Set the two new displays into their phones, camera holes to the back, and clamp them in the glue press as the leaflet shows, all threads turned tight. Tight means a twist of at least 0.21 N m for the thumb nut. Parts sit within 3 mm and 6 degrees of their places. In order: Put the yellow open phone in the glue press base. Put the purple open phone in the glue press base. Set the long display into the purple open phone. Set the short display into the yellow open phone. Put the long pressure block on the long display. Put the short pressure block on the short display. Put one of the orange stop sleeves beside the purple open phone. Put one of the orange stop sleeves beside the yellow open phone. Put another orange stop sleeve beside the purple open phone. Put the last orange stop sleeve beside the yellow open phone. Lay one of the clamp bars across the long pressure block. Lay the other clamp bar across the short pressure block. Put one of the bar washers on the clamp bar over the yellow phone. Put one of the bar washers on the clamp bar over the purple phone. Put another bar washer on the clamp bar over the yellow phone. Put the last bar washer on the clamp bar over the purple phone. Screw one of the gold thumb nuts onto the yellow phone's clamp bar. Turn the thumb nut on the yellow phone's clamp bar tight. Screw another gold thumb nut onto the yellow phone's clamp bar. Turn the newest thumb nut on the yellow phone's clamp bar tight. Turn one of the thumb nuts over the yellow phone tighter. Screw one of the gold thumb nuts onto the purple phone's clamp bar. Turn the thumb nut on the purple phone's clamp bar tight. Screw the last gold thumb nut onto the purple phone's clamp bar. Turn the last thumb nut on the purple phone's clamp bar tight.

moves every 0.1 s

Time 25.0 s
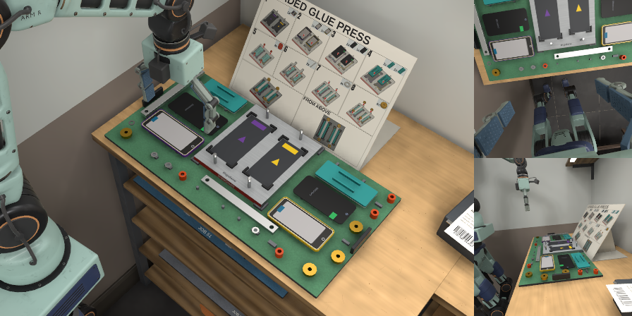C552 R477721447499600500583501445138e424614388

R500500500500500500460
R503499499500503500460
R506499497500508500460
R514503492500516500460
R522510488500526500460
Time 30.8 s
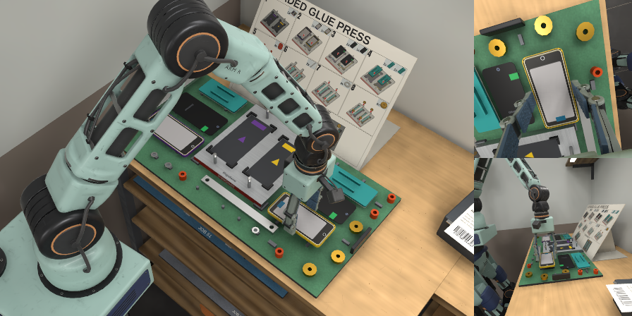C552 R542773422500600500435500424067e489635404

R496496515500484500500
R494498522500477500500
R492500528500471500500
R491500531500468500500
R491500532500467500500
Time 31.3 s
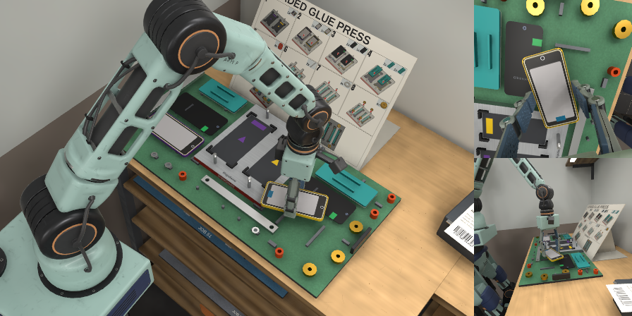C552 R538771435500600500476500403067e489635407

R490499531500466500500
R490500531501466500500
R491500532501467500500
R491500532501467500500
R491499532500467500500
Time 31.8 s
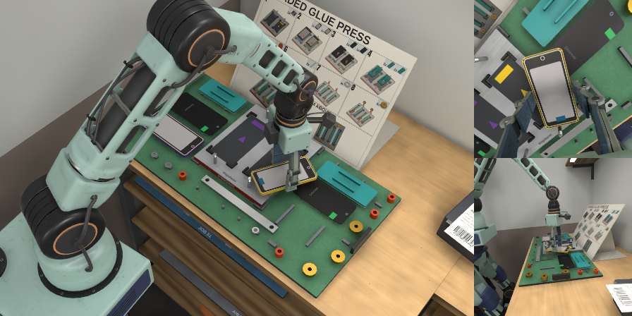C552 R534772450500600500534500406067e490638410

R492500528500470500500
R492501524500474500500e507508504
R495501517501481500500
R497501510501489500500
hold
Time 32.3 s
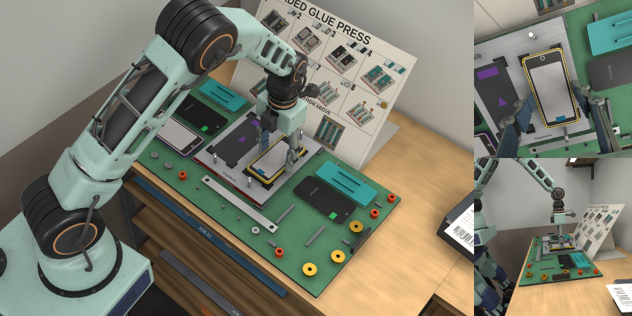C552 R530772463500600500574500432067e492642413

R499499501500499500500
R500499500
hold
hold
R500502500
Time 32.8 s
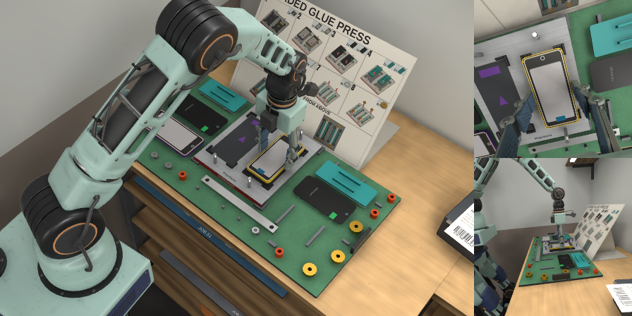C552 R530772463499600500575500434067e492642413

R501504500
R501505500
R500505500
R500505500
R500505500
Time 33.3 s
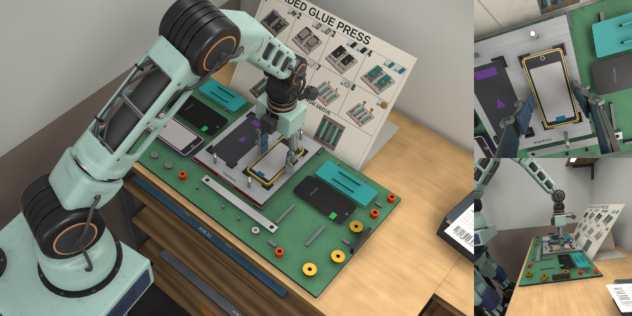C552 R530775463500600500575500434068e493643414

R500503500500499500500
hold
hold
R500500500500500500500
hold
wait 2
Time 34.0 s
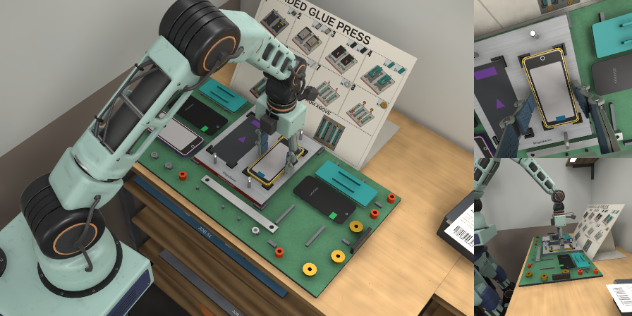C552 R530775463500600500575500434067e493643414

R500500500500500500516
hold
hold
hold
R498497501500502500500
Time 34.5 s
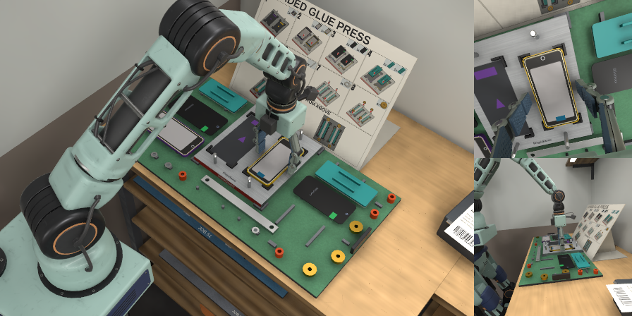C552 R530775463500600500575500434084e493643414

R492488503499505500500
R482480506499512500500
R469479512500522500500
R458485516500530500500
R448493520500536500500
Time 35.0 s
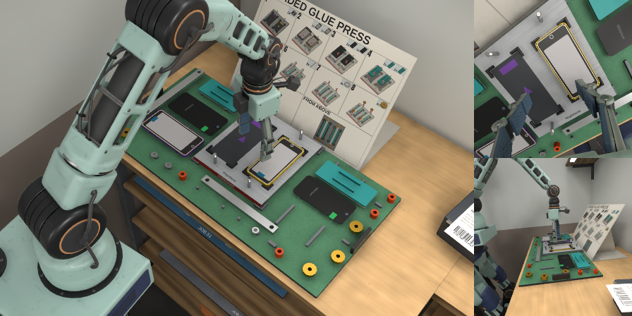C552 R514766469500600500545500410084e482636416

R444498521500539500500
R442500522500541501500
R442500522500541501500
R442501521500541500500
R445503520500540500500
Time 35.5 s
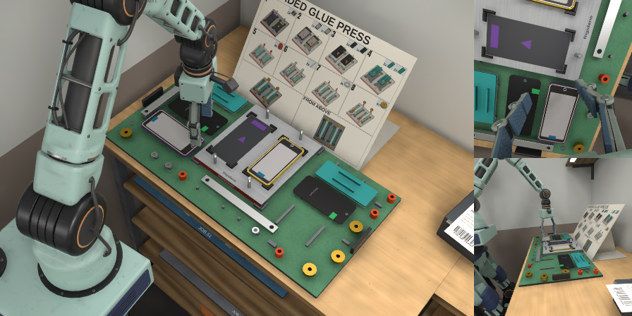C552 R483766481500600500469500405084e461632426

R450506518500536501500
R460509515500529501500
R473509511500520500500
R485506506500511500500
R493502502
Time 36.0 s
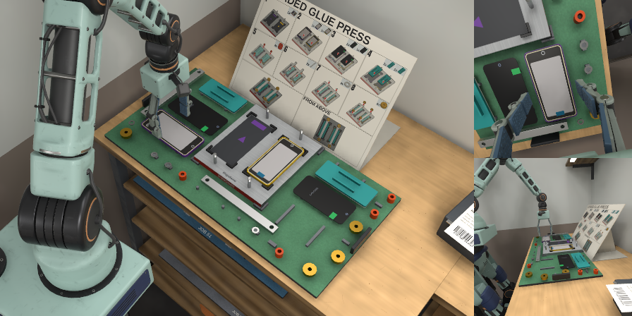C552 R467770487500600500434500425084e448634433

hold
hold
hold
R501506500
R502511500
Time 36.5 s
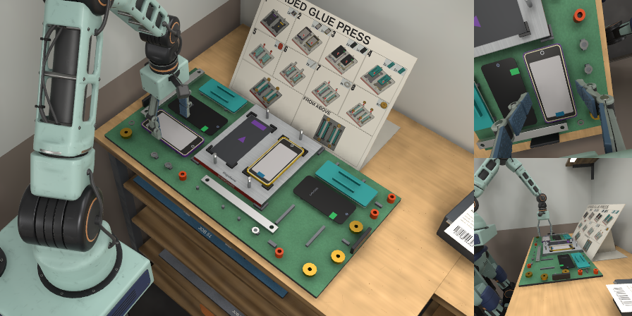C552 R467772487500600500434500425084e448635434

R501514501e507507507
R500513501
R500511500
R500508500
hold
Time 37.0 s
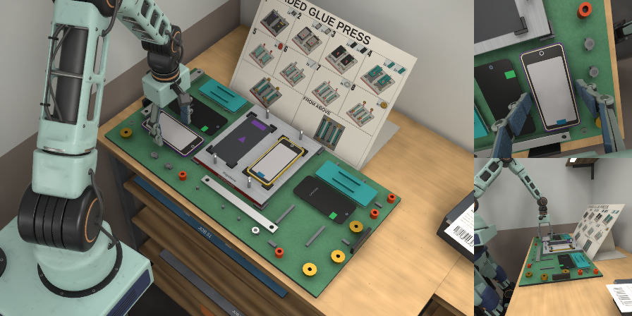C552 R467777487500600500434500424084e450638437

R500501500
hold
hold
R500500500500501500481
hold
R500500500500500500500
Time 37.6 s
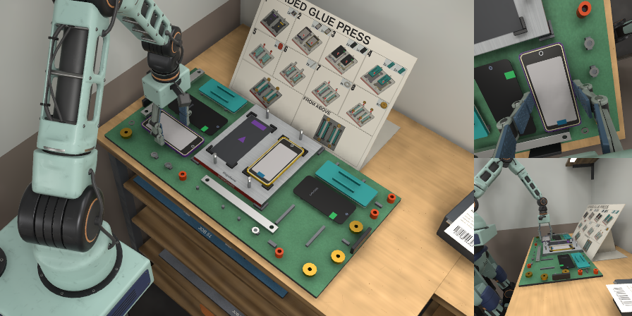C552 R467777487500600500434500425074e450638437

hold
hold
hold
R500493500
R500482500
R502470499500498500500
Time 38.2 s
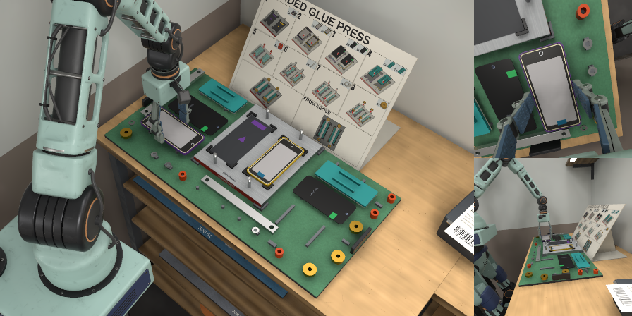C552 R467775487500600500434500425073e450636435

R506463498500494500500
R513468498500487500500
R521483498499479500500
R528495497499472500500
R533500496500467500500
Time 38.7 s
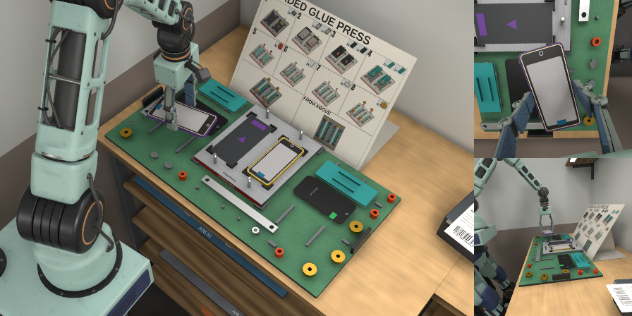C552 R476762486500600499461499408073e454631427

R535500494500464500500
R535499494500463500500
R535499495500463500500
R536500495500463500500
R535502494500463500500
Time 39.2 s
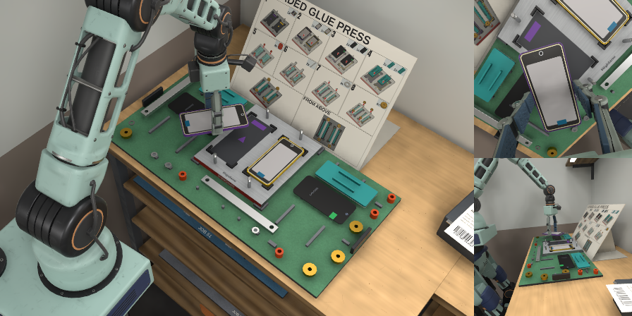C552 R495762483500600499529499404073e468633424

R534505495500464500500
R530511496500469500500
R523520496500476500500
R515522497501484500500
R507517499501492500500
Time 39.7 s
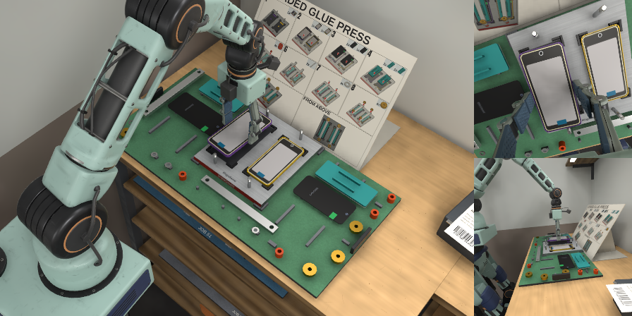C552 R509770481499600499573500432073e481640423

R503510500500497499500
R501504500500499499500
hold
hold
hold
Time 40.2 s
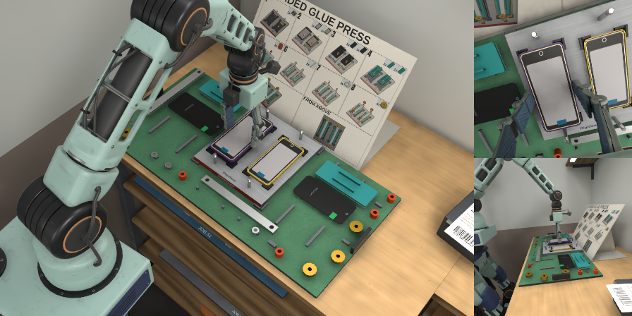C552 R510772481500600500575500434073e482642424

hold
R500501500
R500503500
R500505500
R500505500
R500505500
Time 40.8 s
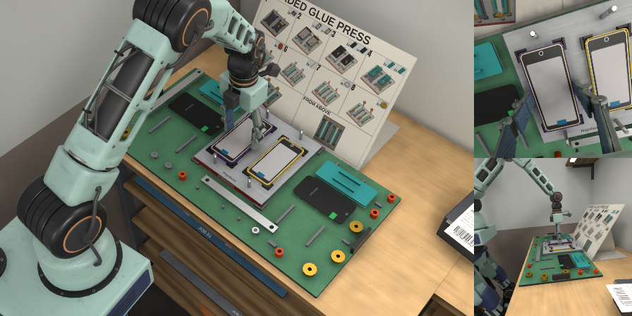C552 R510774481500600499575500434073e483643425

R499504500
R499502500
hold
R500500500
hold
R500500500500500500510
R500500500500500500508
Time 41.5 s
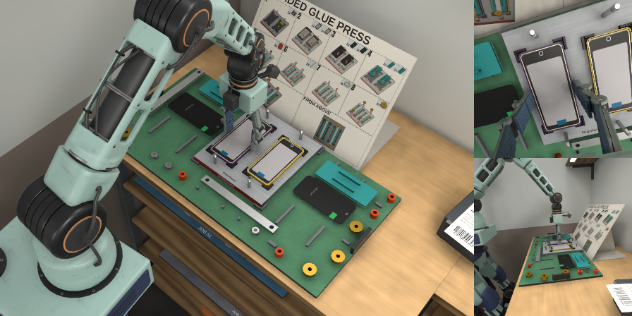C552 R510775481500600500575500434076e483643426

hold
hold
R500499500
R500493500
R500487500
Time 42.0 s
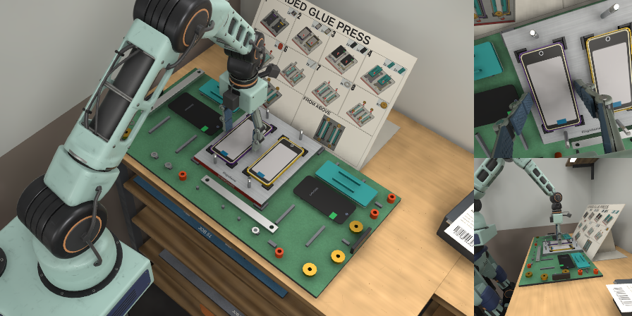C552 R510774481500600500575500434081e482643425

R497488503500505500500
R492493506500512500500
R485497513500524500500
R478499518500535500500e483501515
R472500523500543500500
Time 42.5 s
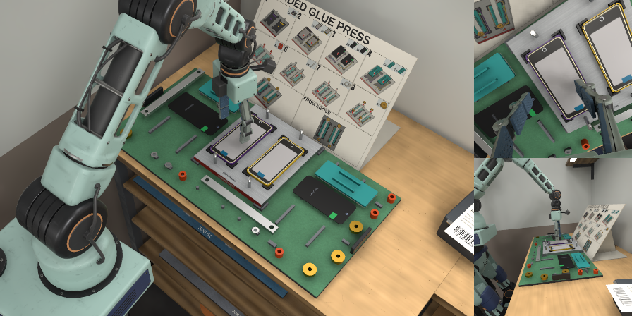C552 R504770486500600500548500412081e476641428

R470500525500549500500
R468500527500551500500
R468500527500550500500
R471501524500546500500
R475502520500540500500
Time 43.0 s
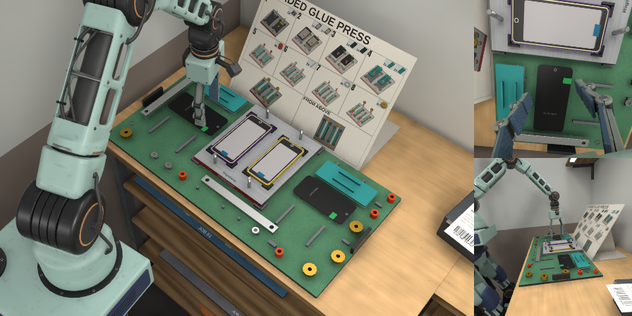C552 R487770500500600500459499409081e460644440

R483501514500528500500
R490501508501517500500
R496500504501507500500
hold
R500500500500500500500
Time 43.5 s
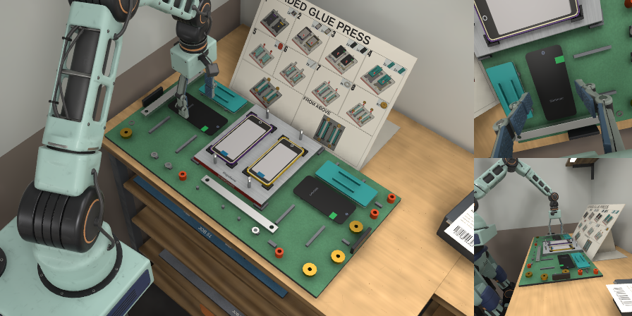C552 R482771504500600500434500425081e454645443

hold
R500501500
R500505500
R500510500
R500514500
R500514500
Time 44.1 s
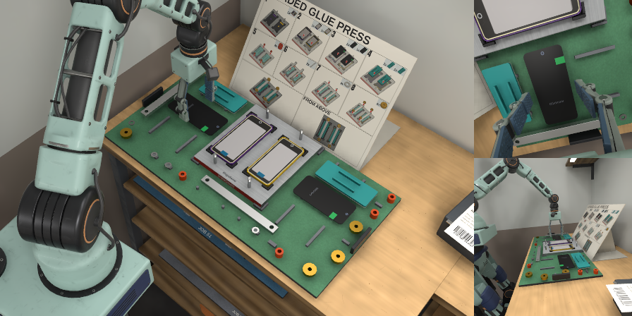C552 R482775504500600500434500425081e455647444

R500511500
R500507500
R500504500
hold
hold
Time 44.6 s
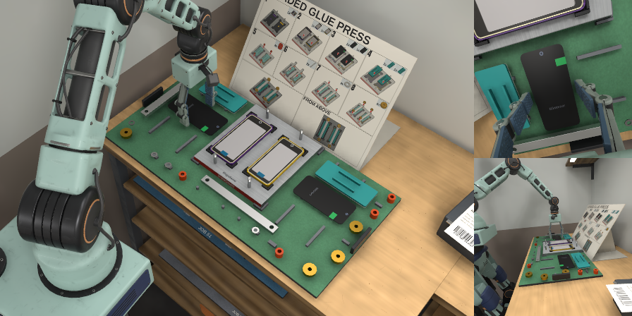C552 R482778504500600500434500425081e455649446

R500500500500500500481
hold
hold
hold
R500498500
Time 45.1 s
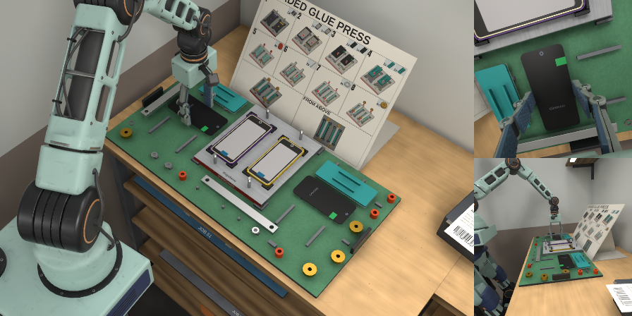C552 R482778504500600500434500425070e455649446

R500491500500500500492
R501484499
R503484498500497500500
R505488496499492500500
R510495492499484500500
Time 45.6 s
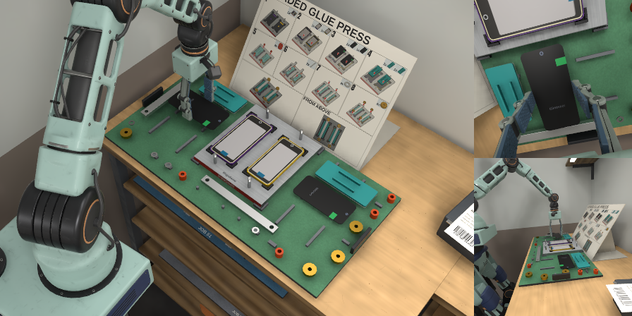C552 R483772503500600500437500422070e456646443

R514498488500477500500
R518500484500471501500
R520500483500468501500
R521500483500467500500
R521500482500466500500e524496484
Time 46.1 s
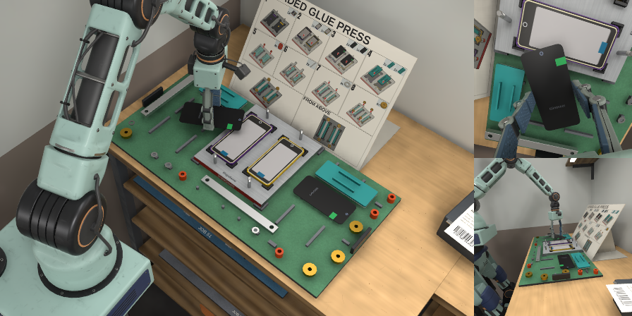C552 R493772495500600500488500401070e465643437

R522500482500466500500
R522500482500466500500
R521500483500466500500
R520500483500467500500
R519500484500470501500
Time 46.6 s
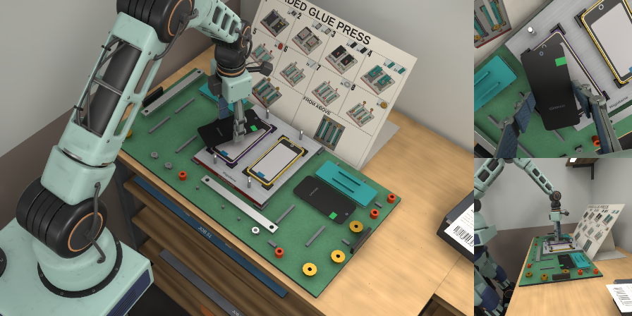C552 R504772485500600500551500414070e477642428

R517500486499474500500
R512501490499481500500
R506501494500489500500
R503501498500495500500
hold
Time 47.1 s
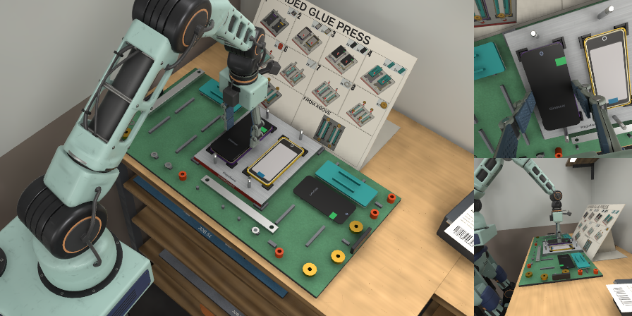C552 R510772480499600499575500434070e483642424

hold
hold
hold
R500502500500499500500
R500503499
R500504500
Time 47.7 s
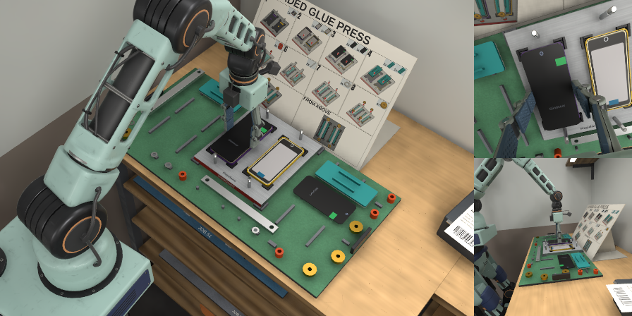C552 R510773481499600499576500434070e483642424

R500504500
R500503500
hold
hold
R500501500500500500510
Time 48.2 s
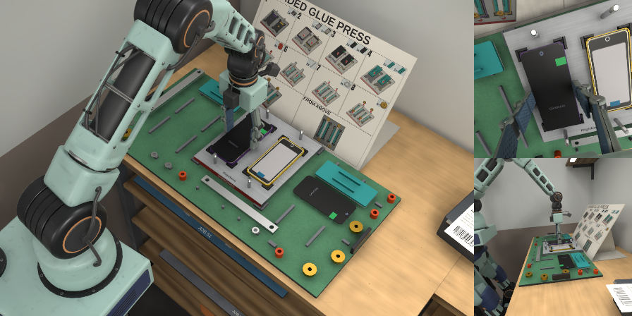C552 R510774481499600499576500434070e483643425

R500501500500500500508
hold
hold
R501494499
R502485498501502500500
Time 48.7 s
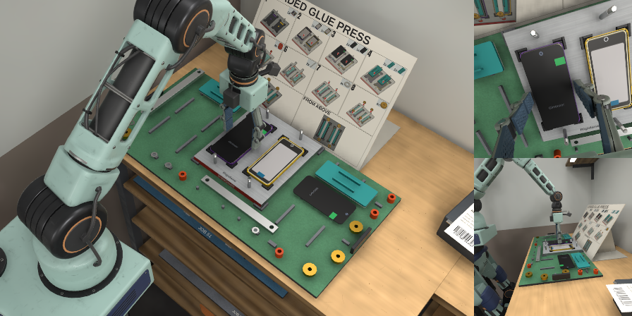C552 R510773480499600499575500434078e483642425

R507481493501508500500
R516483485500516500500
R527490476499525500500
R538496467500535501500
R545500460500542501500
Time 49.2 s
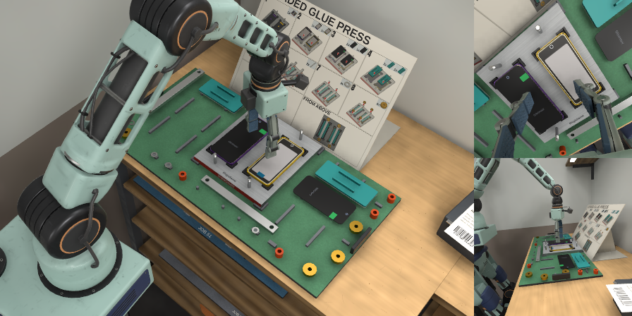C552 R524767468499600500538501408078e483638418

R548500457500545500500
R547500458500546500500
R547501458500545500500e516505490
R546504459499543500500e517509491
R540508464499538500500
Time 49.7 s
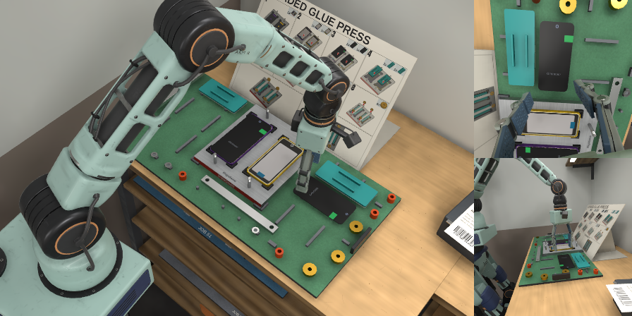C552 R547767447499600501462500407078e491641412

R530509473500529499500
R521508482500519499500
R511505490500510499500
R504502497500504499500
hold
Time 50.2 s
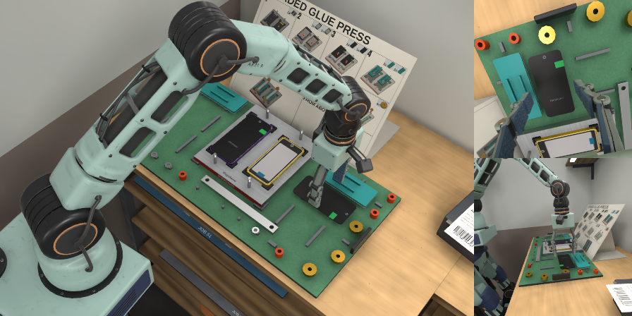C552 R557770439499600501434501425078e496644411

hold
hold
R500505500499500500460
R499511500499500500460
R499514500499500500460
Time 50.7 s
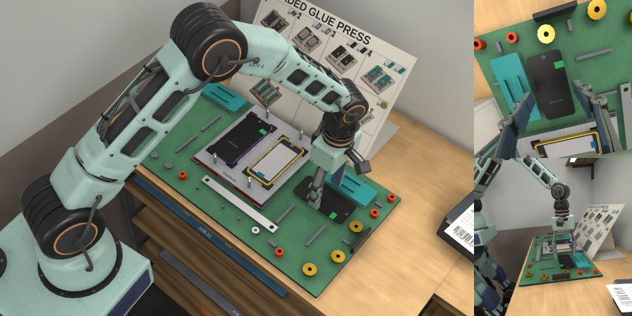C552 R557774439499600500434500425067e496646413

R500513500500500500460
R501510500500500500469
R500507500
R500504500
hold
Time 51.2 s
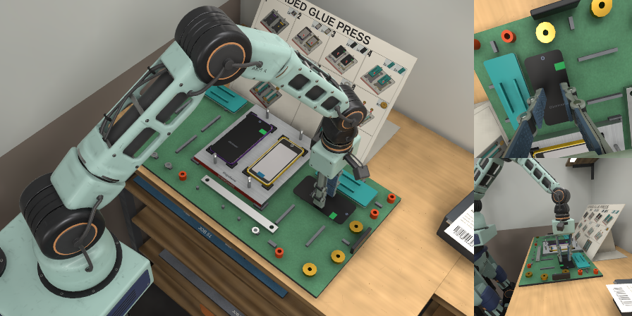C552 R557777439500600500434500425030e498648414

R498503498
R496503495
R494503493
R494502494
R496497496
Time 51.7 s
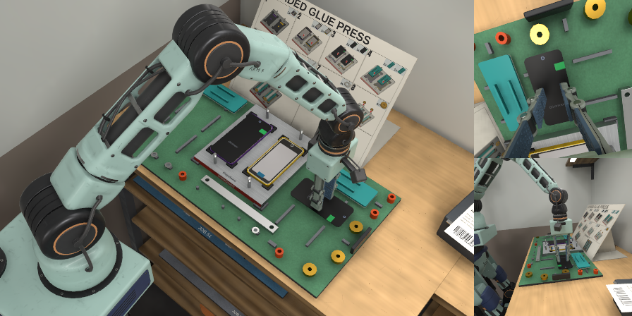C552 R555777437500600500434500425030e497647413

R498491498
R500486500
R500486500
R500490500
R500493500
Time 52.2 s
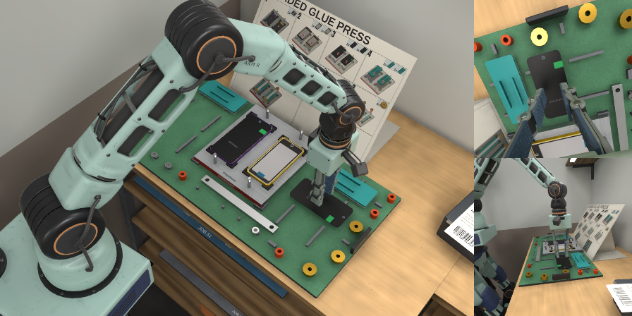C552 R555771436500600500434500425030e495643412

hold
hold
hold
R500504501500500500540
R500507501500500500540
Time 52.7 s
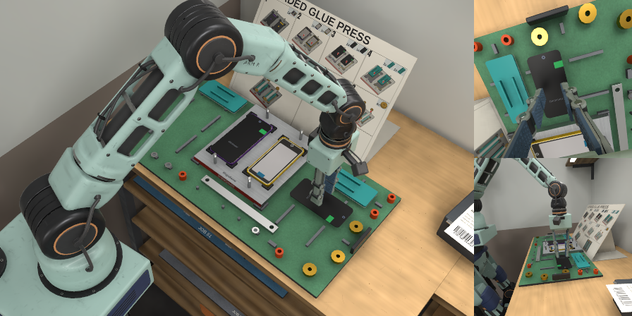C552 R555772437499600500434499425036e495643412

R500510501500500500540
R500511500500500500533
R500511499
R500510500
R500507500
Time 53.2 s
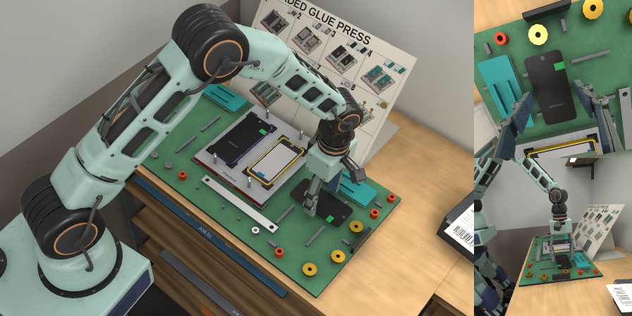C552 R555777437499600500434499425075e497646413

R500505500
R500503500
hold
hold
hold
R500500500500500500482
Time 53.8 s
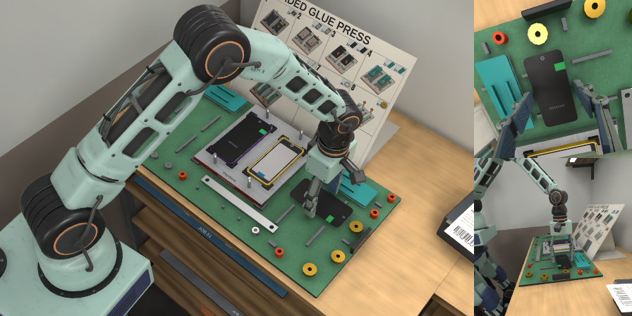C552 R555778437499600500434499425075e497647413

hold
hold
hold
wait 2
R500495500
R500487500500500500490
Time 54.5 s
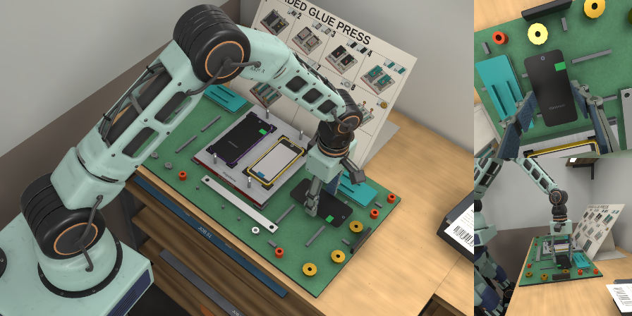C552 R555777437499600500434499425064e497647413

R499483501500498500500
R497486503500494500500
R493492507500488500500
R489497512500481500500
R486499516500474500500
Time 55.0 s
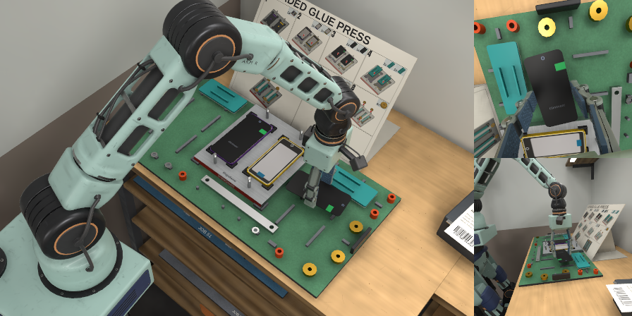C552 R552771440500600500448500414064e494643412

R483500519500469500500
R481500520500467500500
R481500520500466500500
R481500521500466501500
R481500521500466501500
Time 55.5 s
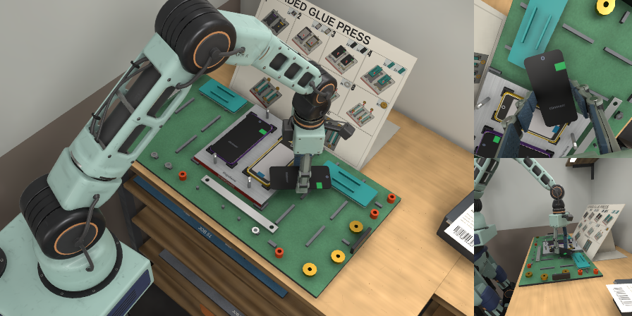C552 R542772450500600499508499400064e492641413

R481500521500466500500e501499499
R481500520500466500500
R482500519500468500500
R484501517501472501500
R487501514501478501500
